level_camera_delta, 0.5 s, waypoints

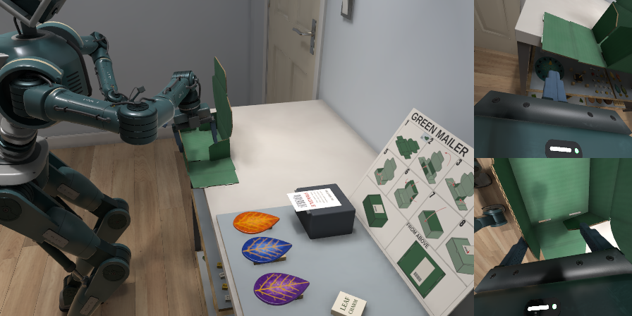R -125 629 1214, 14 99 5, 95 -15 26, 100. L -287 712 1541, 88 48 2, 9 -12 -99, 0. Base. Camera 1479, 0 49 87, 100 0 0

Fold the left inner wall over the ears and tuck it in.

R500509499499500504499 L526514521516496485500
